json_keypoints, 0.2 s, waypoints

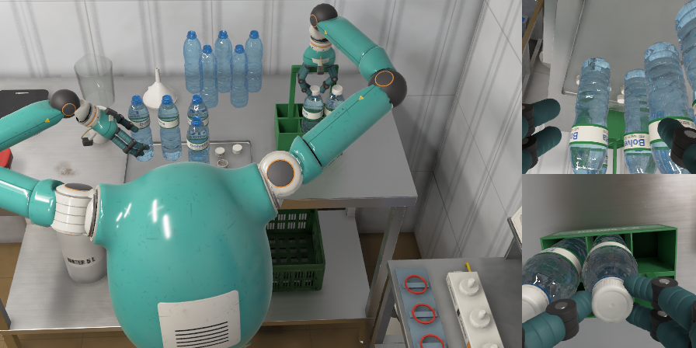R 415 -434 234, 0 0 -100, 18 98 0, 21, tips 0 -19 144, 12 19 145, -12 18 145. L 350 86 184, 11 -69 -71, 99 16 -1, 72, tips 0 45 145, 12 -44 147, -12 -44 147. Base. Camera -1000 69 1384, 68 -17 -71, -21 -98 3
{"right": {"points": [415.2, -434.0, 354.2, 411.8, -453.5, 234.1, 419.1, -413.6, 234.3], "thumb": [0.0, -19.1, 144.3], "index": [11.5, 18.6, 145.2], "middle": [-11.5, 18.4, 145.3]}, "left": {"points": [337.8, 169.1, 269.6, 396.0, 93.0, 183.8, 304.9, 78.5, 184.5], "thumb": [0.0, 45.4, 145.1], "index": [11.5, -44.1, 146.6], "middle": [-11.5, -43.9, 146.9]}, "base": [0.0, 0.0, 0.000]}

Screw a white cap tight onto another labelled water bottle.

{"right": {"points": [416.4, -434.7, 353.5, 413.1, -446.1, 233.4, 417.7, -420.9, 233.6], "thumb": [0.0, 16.8, 123.4], "index": [11.5, -10.4, 131.3], "middle": [-11.5, -11.6, 130.4]}, "left": {"points": [338.3, 169.0, 269.4, 396.6, 92.9, 183.7, 305.2, 78.4, 184.4], "thumb": [0.0, 46.3, 145.0], "index": [11.5, -44.5, 146.9], "middle": [-11.5, -43.8, 147.0]}, "base": [0.1, -0.1, 0.000]}
